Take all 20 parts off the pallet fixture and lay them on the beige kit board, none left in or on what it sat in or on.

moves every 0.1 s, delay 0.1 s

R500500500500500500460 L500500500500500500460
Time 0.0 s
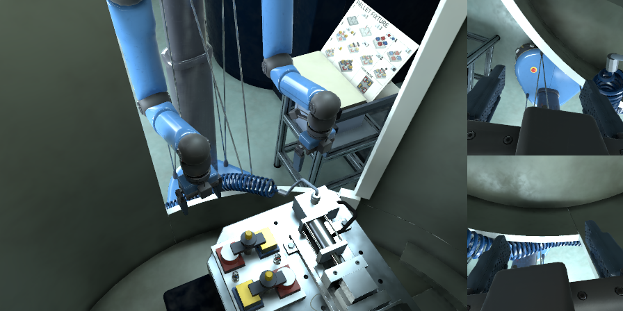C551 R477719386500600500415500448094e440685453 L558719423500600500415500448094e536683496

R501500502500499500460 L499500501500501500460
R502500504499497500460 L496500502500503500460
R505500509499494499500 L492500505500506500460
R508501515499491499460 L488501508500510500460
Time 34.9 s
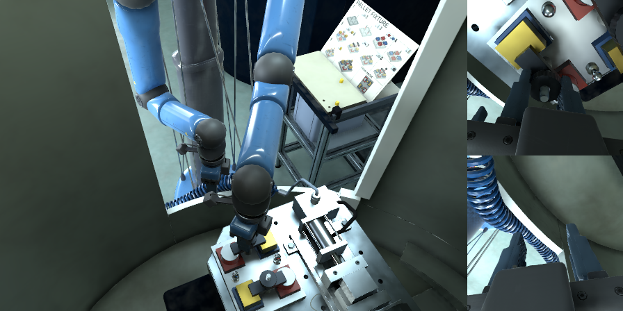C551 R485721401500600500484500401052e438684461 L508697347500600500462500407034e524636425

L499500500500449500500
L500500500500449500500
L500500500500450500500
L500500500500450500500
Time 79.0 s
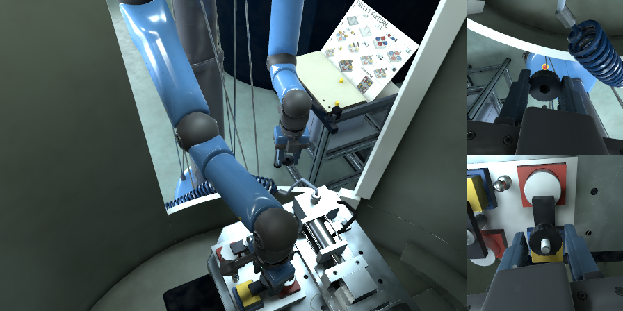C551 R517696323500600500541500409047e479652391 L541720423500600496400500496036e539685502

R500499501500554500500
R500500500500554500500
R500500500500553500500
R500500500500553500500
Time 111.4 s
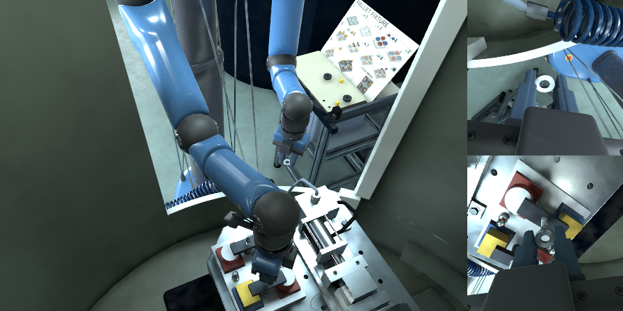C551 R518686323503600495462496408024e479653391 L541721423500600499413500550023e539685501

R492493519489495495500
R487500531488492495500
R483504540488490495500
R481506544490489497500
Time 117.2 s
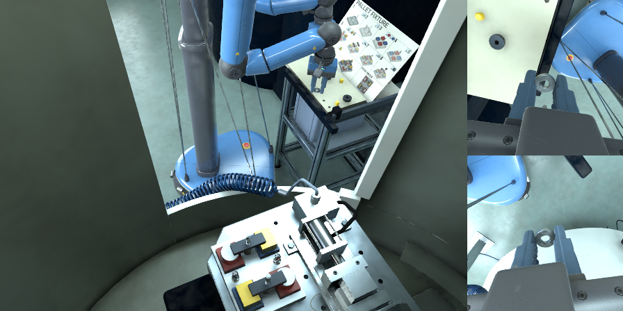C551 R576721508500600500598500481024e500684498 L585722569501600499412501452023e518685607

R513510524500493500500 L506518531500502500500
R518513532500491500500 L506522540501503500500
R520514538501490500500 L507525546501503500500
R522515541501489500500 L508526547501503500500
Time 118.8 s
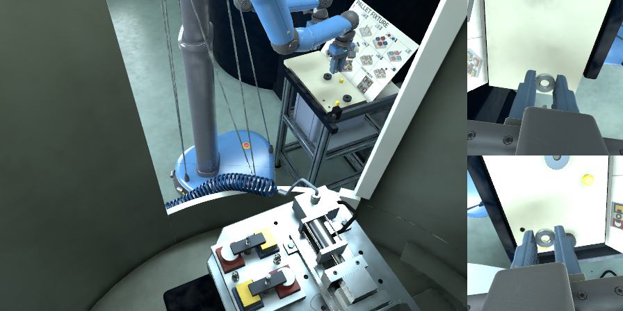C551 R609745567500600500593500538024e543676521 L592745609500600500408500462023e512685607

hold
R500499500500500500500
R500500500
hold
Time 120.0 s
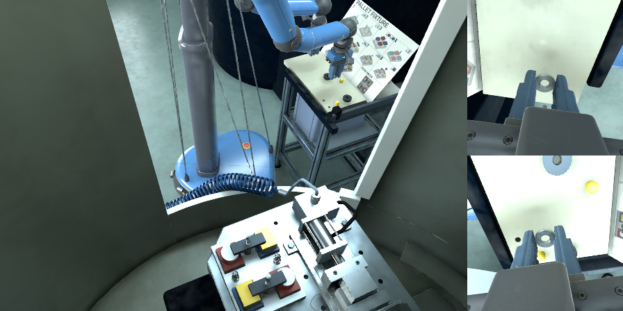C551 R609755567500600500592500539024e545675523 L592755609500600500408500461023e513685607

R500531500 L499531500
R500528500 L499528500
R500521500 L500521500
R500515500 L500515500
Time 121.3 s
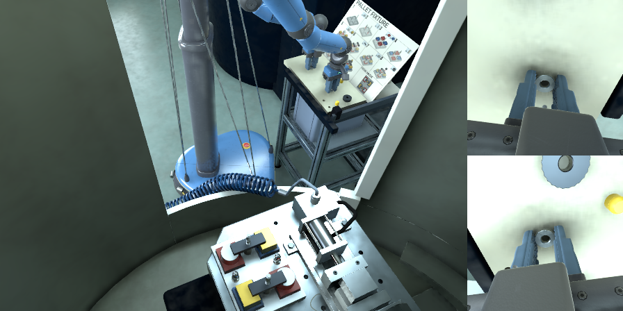C551 R609772567500600500592500538024e555667530 L592773609500600500408500461023e517685607

hold
hold
hold
R501499500 L499499500
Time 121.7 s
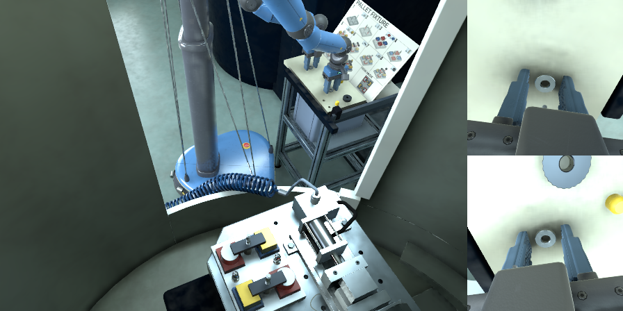C551 R609773567500600500592500539039e555667530 L592773609500600500408500461038e517685607

R501495500 L499494500
R500489499 L500488499
R495483491 L499482493500501500500
R491480482500502500500 L498477487500502500500
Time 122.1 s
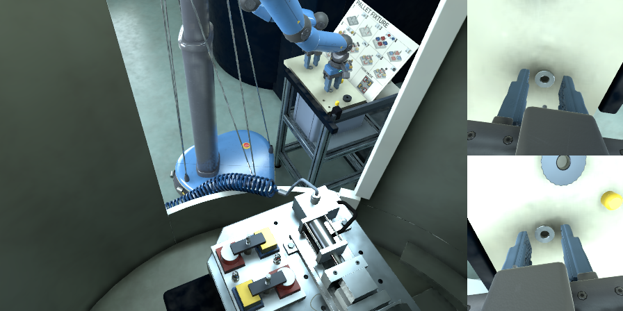C551 R609769567500600500592500539039e553670528 L592769608500600500408500461038e516685607

R486478473500503500500 L496472480500504500500
R482475466500503500500 L495467472499505500500
R479474461499504501500 L495464467499506500500
R479473458499504501500 L494463465500506500500
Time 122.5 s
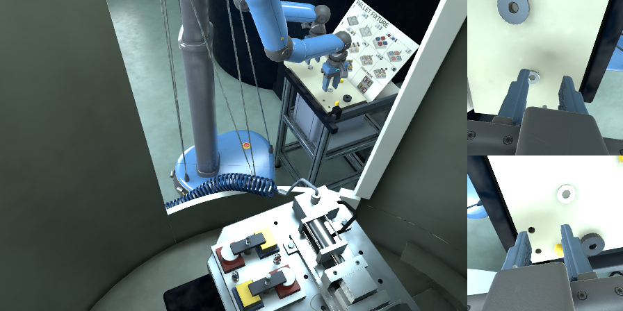C551 R602758554500600500594500534039e538680516 L590756598501600500406501467038e512685608

R479473458500504500500 L494462465500506500500
R479473458500505500500 L494462466499506501500
R479473458499505501500 L495462465499505501500
R479473458499504501500 L495462464499506500500
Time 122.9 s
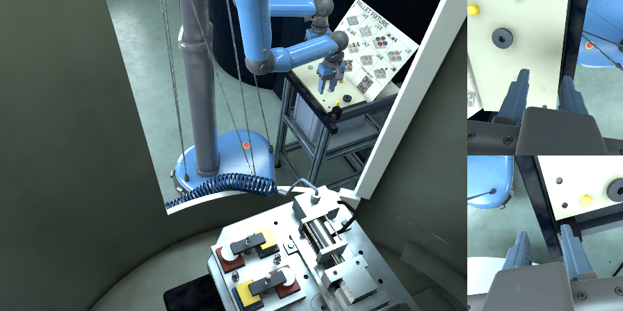C551 R593746536500600500596500528039e522684504 L587739583501600500403501476038e511685609

R479473458500504500500 L495465467499506500500
R479473458500504500500 L496470472500505500500
R479473458499504501500 L497476478500503500500
R479473458499504501500 L498485486499502501500
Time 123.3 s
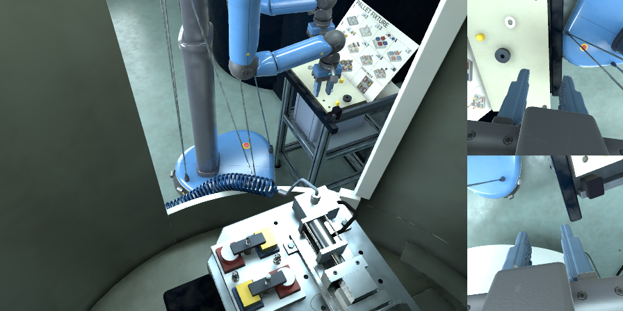C551 R584734517500600501598500522039e508685498 L585724569502600500401502484038e516685608

R480475460499504500500 L499492493
R482478465499504500500 L500497498
R486483473499503501500 L500499500500500500500
R492489483 L500500500
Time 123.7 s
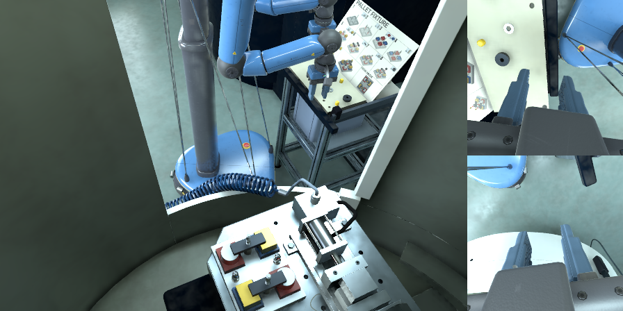C551 R575723501500600501599500516039e498684499 L585721566501600499401501485038e519685606

R496494491
R499498496499501500500
hold
R500500500
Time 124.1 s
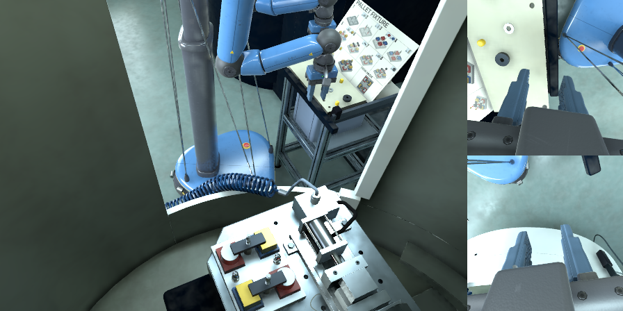C551 R574721497500600500599500514039e497684500 L585721566501600499401501485038e519685606

hold
B500499498
B501496492
B503493482
B505489473
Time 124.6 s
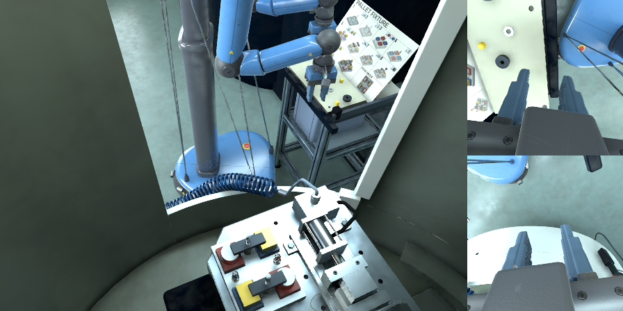C551 R573721495500600499599500513039e496684499 L585721564501600499401501487038e519685605

B506486465
B506482456
B507479448
B508476441
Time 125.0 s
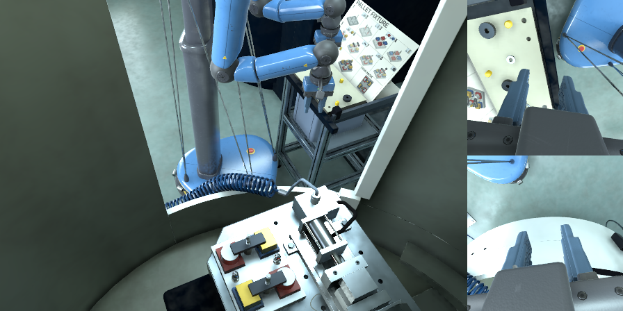C551 R567721479500600499600500501039e492684493 L588721546501600499400501499038e527685596

B509474436
B509472431
B510471427
B510469424
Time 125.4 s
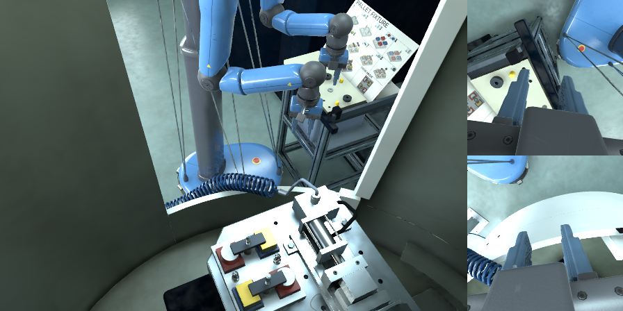C551 R553721453500600500598500480039e483684483 L587721514500600499402501519038e537685577

B510468422
B510468421
B510469421
B510469423
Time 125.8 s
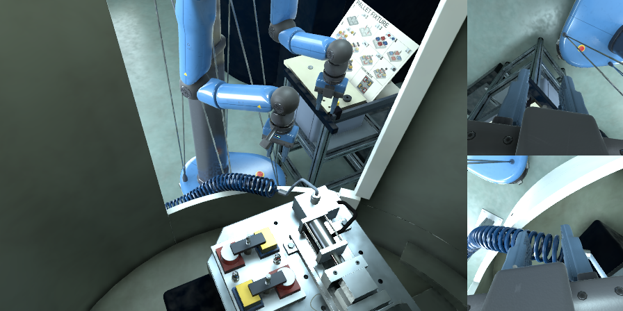C551 R530721427500600500590500457039e469684473 L578721478500600499410501543038e544685552

R499499501 B510470426
B510472430
B509474435
B508476441
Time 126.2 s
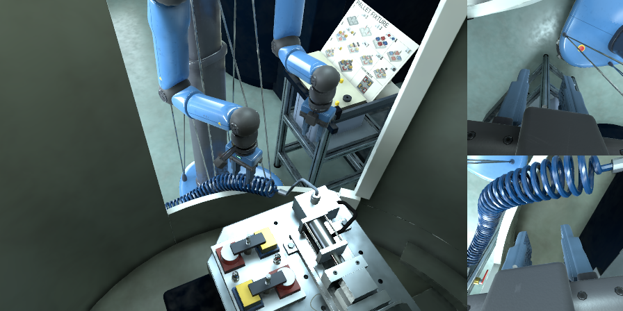C551 R503721409500600500578500438039e454684467 L561721448500600499421501562038e545685526

B507479447
B506482455
B506485463
B505489471
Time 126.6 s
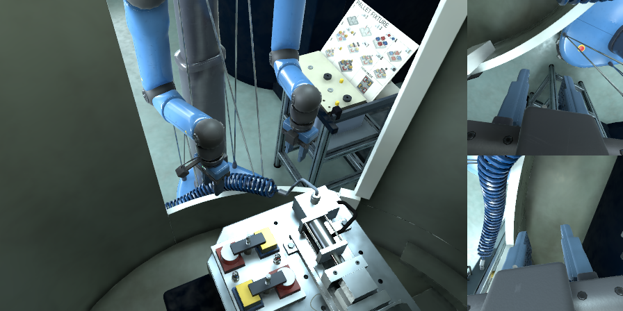C551 R483721400500600500568500426039e443684465 L546721430500600499432501573038e542685508

B503493480
B501496490
hold
hold
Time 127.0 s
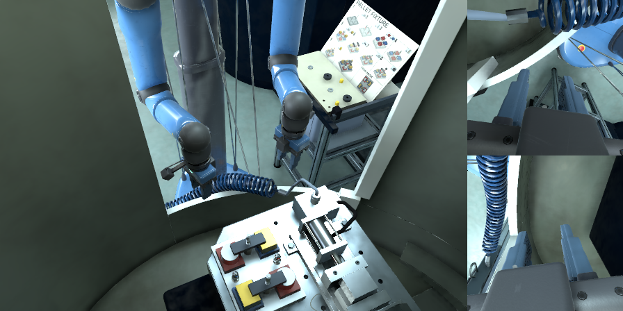C551 R476721398500600500564500423039e438684465 L541721424500600499436501577038e541685502

hold
hold
hold
L498496496499500500503
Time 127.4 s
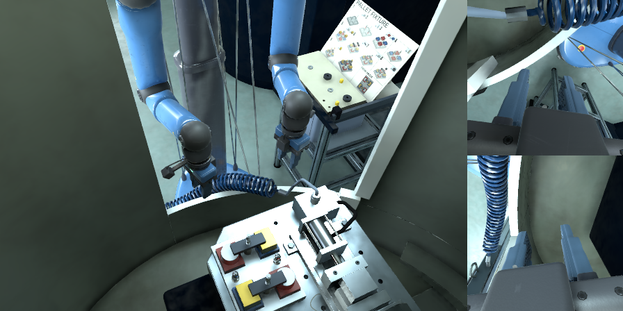C551 R476721398500600500564500423039e438684465 L541721424500600499436501577038e541685502

L495491492498501500500
L491484486495502500500
L487478479492503500500
L484471472490504501500
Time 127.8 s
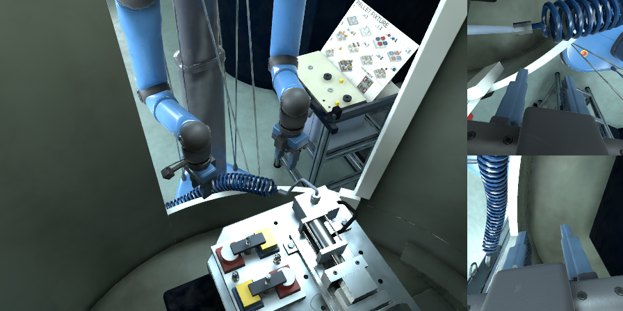C551 R476721398499600500564500423039e438684465 L537714418499600491438507578041e540685498

L481466467489504501500
L480465464489504501500
L480467463490505501500
L480470461493505501500
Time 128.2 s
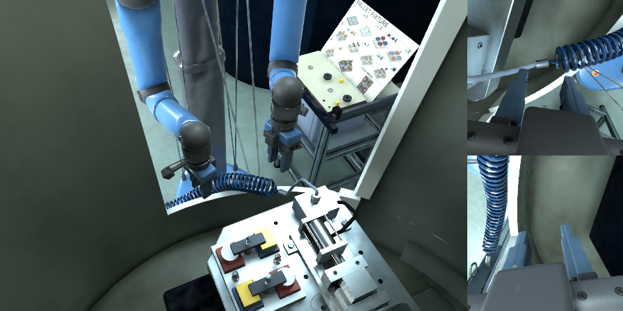C551 R476721398500600500564500423039e438684465 L530701405497597477442517580041e539684489

L481474459495505500500
L482479457497505500500
L483483456500504500500
L484487455504504499500
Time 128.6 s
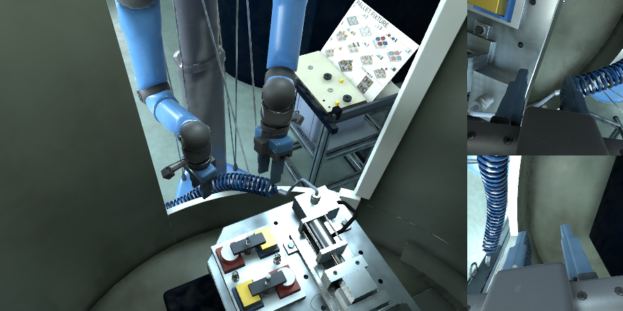C551 R476721398499600500564500423039e438684465 L521690386495596472448522583041e535679471

L485489454506505498500
L485490454509505498500
L485490457512504497500
L487491463512504497500
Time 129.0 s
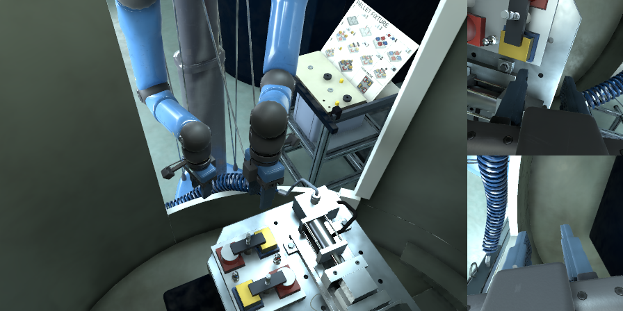C551 R476721398499600500564500423039e438684465 L514686366497599484455513588041e530666448

L489493468511503498500
L491499471509503498500
L491509473505503499500
L493520479501502500500
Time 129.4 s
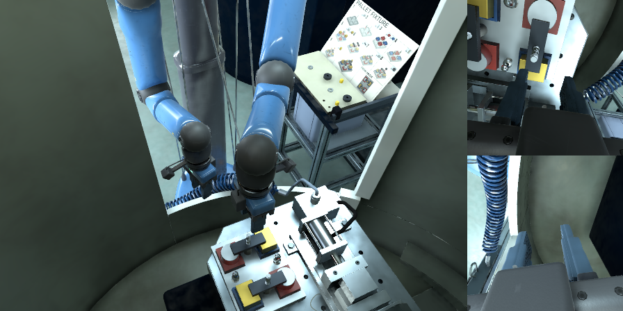C551 R476721398499600500564500423039e438684465 L509684351500600500460500592041e525645429

L497529489
L500533497
L501530500
L501522500
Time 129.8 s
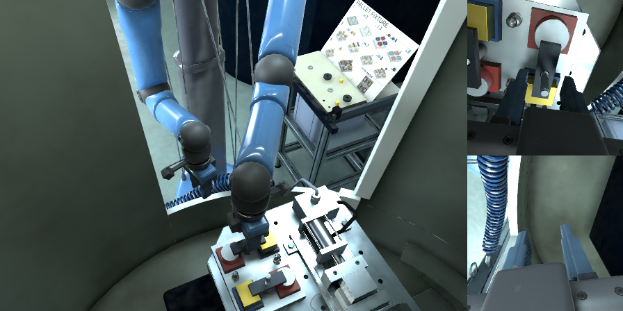C551 R476721398500600500564500423039e438684465 L508697347500600501461499592041e524637425

L501515500
L500509500
hold
hold
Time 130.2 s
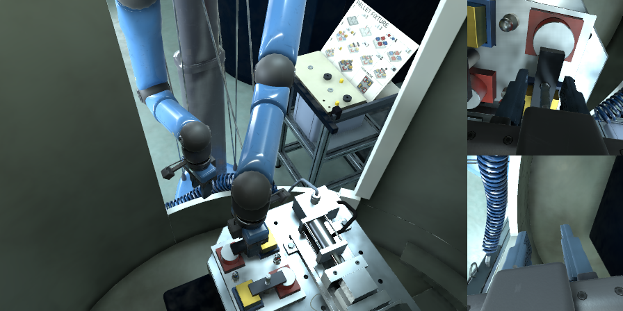C551 R476721398500600500564500423039e438684465 L508703347500600500461500592041e524637425

hold
L500500501500500500471
hold
hold
hold
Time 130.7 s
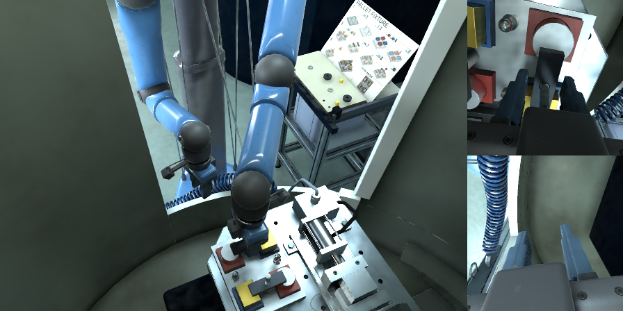C551 R476721398500600500564500423039e438684465 L508702347500600500461500592041e524637425

hold
hold
L500499500
L500494500
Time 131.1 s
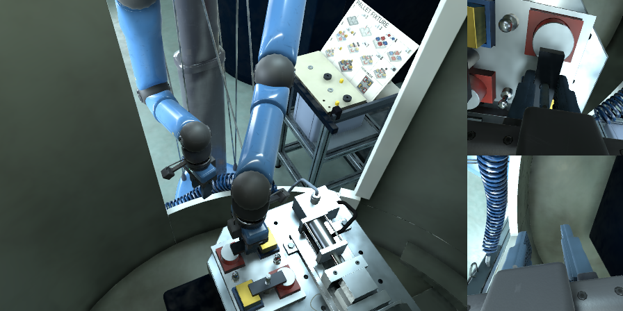C551 R476721398500600500564500423039e438684465 L508703347500600500461500592025e524637425

L500488500
L500478500
L500469501
L500464501
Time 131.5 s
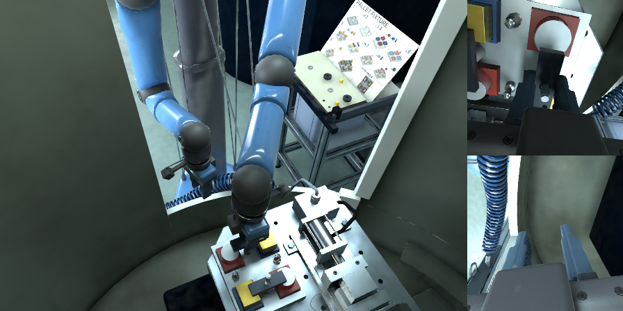C551 R476721398500600500564500423039e438684465 L508696347500600500461500592025e524637425

L501465503
L502478515
R500499500500500500503 L504494530499499500500
R502497498499500500500 L505506538495498501500
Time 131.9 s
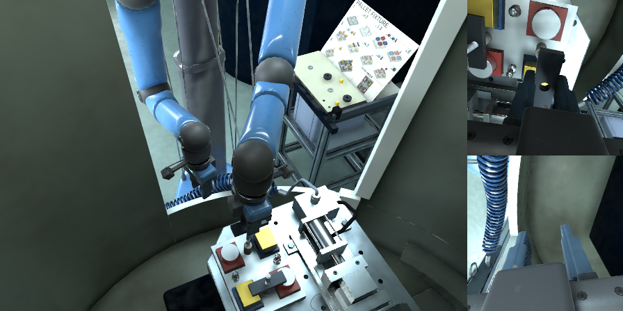C551 R476721398500600500564500423039e438684465 L508684351500600499461500592025e525640427

R504494496498501499500 L506511539491498502500
R506490492497501498500 L507514540490498502500
R510483483494502497500 L509516543491498502500
R515476474492503495500 L511520546493498502500
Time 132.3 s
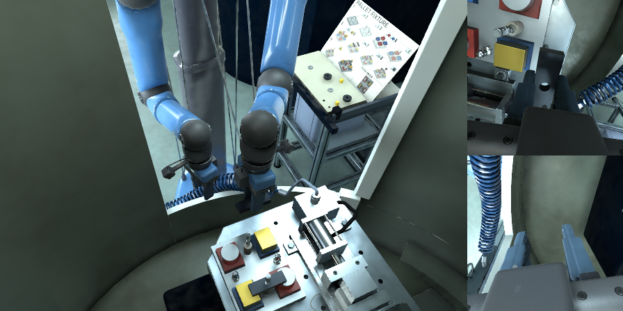C551 R478718395502600496563496422042e439684464 L511689369497599486458512590025e528662445

R520470468490504493500 L515522546496498501500
R522466465489504493500 L519524545499498500500
R523465464490504493500 L523525544502498499500
R523465463491505493500 L525526543504498499500
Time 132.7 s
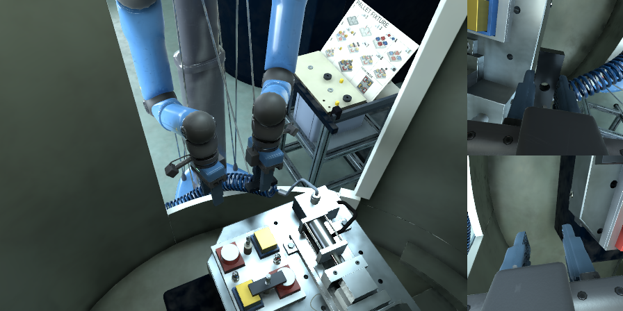C551 R488702378512597479556476421042e447685450 L520700391497598481455515588025e535679472

R523465463492505494500 L526526542505498499500
R523468463493504494500 L526526541505498499500
R523472460494504495500 L525526542506497498500
R523478458497504497500 L524525541507498498500
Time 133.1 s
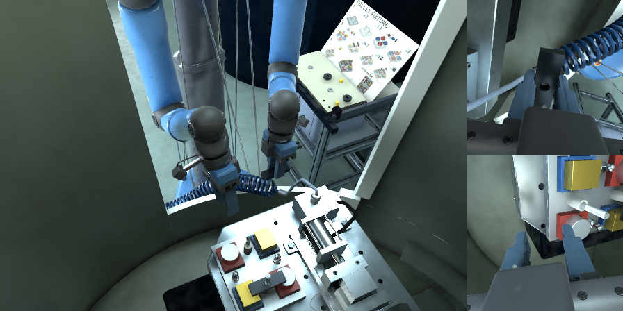C551 R497689363518593469548464420042e454684438 L530710407498599487452510587025e539683486

R523484457501504499500 L522522536508498499500
R523490455504505500500 L517517528506498500500
R523496454507505502500 L511511519504499500500
R522500456510504504500 L506505511
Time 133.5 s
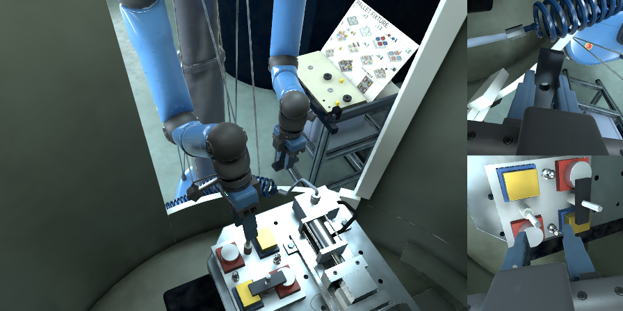C551 R508683343517594471542466416042e465677419 L539719422500600497450503586025e541685499

R520502459512504506500 L503502504501500499500
R517503465513503507500
R513507474513503507500
R508514484511502506500
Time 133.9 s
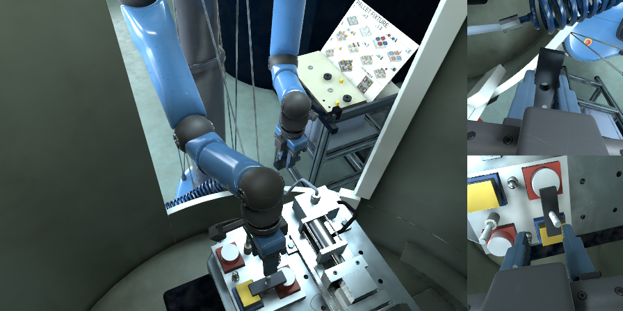C551 R516684326506599489540487409042e476661398 L540720424500600498450502587025e541685501

R503525492508501504500
R501531498505500503500
R500530500
R499525500
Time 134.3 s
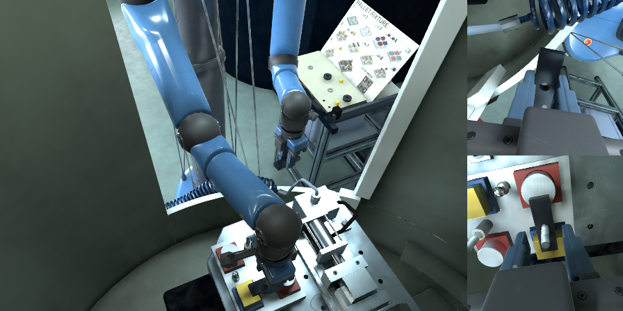C551 R518695323500600501539501408042e480652391 L540720424500600498450502586025e541685501

R499517501
R500510501
hold
hold
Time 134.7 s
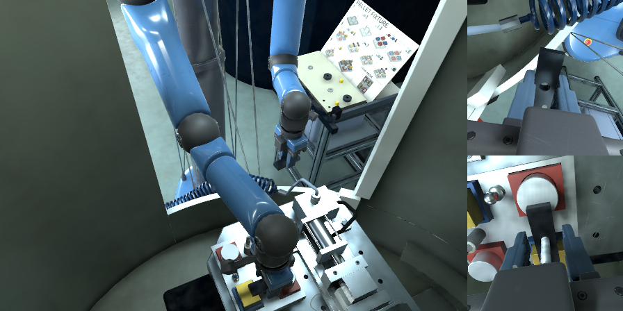C551 R518702323500600500539500408042e479653392 L540720424500600498450502586025e541685501

hold
R499500500500500500471
hold
hold
hold
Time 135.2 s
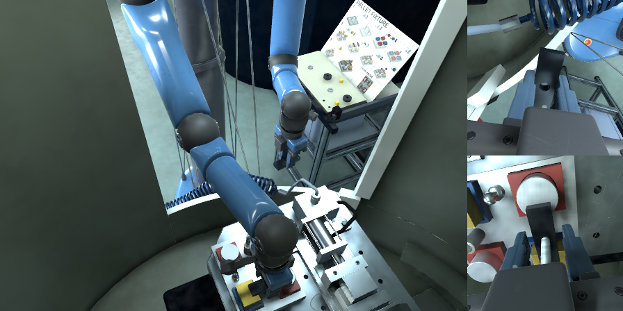C551 R518702323500600500539500408041e479653392 L540720424500600498450502586025e541685501

hold
hold
hold
R500496501
R500490501
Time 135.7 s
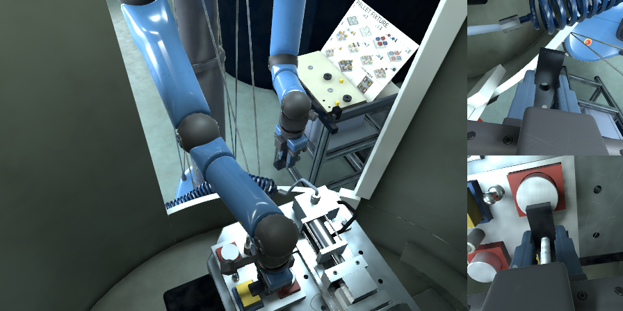C551 R518702323500600500539500408026e479653392 L540720424500600498450502586025e541685501

R500480500
R500470500
R500468500499500499500
R500473500498500499500
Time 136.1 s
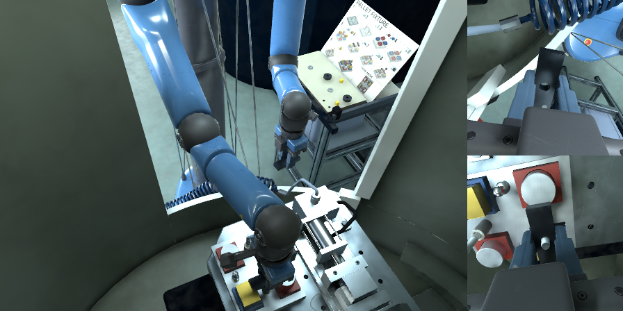C551 R518693323500600500539500408026e480652391 L540720424500600498450502586025e541685501

R499482504497500498500
R497488509494500497500
R492494518491500495500
R487497528488499493500
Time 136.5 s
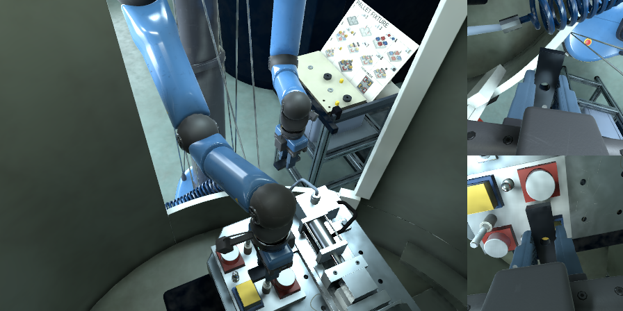C551 R517685325504600492539491408026e479655394 L540721423500600498450502586025e541685501

R483498537487498493500
R480498543488498493500
R478500546490498494500
R478503547493498496500
